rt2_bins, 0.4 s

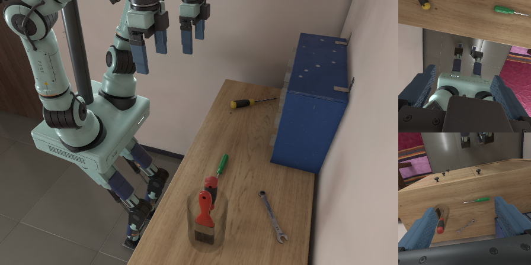R 261 -143 413, 0 0 -100, 0 100 0, 94. L 288 72 362, 0 0 -100, 0 -100 0, 94. Camera 588 -718 761, -25 69 -67, 94 33 -1

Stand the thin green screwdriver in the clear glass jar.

0 138 135 120 128 128 132 0 122 140 128 128 128 128 0
